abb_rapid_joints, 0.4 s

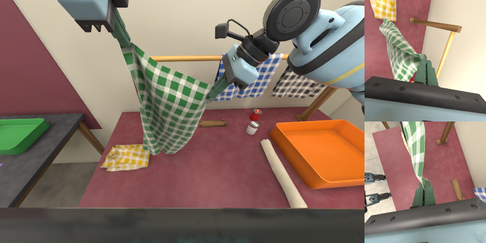R joints 106 40 -67 107 102 -85 -18, 444 -96 1229, 17 45 -87, 99 -6 16, 2. L joints 149 34 -94 106 -82 90 -18, 440 131 1370, 61 1 -79, 79 0 61, 2. Torso joints 502. Base. Head 0 45. Camera 115 0 1430, 71 0 -70, 0 -100 0
T_ROB_R: MoveAbsJ [106.2,39.6,-66.6,107.0,101.6,-85.0,-18.0], vmax, fine, tool0;
T_ROB_R: g_MoveTo 2.0;
T_ROB_L: MoveAbsJ [149.0,34.0,-94.0,106.5,-81.6,89.6,-17.8], vmax, fine, tool0;
T_ROB_L: g_MoveTo 1.8;
Set_torso [502.4];
Set_base [0.0,0.0,0.0];
Set_head [0.1,44.8];

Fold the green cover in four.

T_ROB_R: MoveAbsJ [114.4,37.9,-67.0,109.7,105.3,-96.8,-12.6], vmax, fine, tool0;
T_ROB_R: g_MoveTo 2.7;
T_ROB_L: MoveAbsJ [148.5,35.7,-91.9,107.9,-71.5,94.6,-17.2], vmax, fine, tool0;
T_ROB_L: g_MoveTo 0.0;
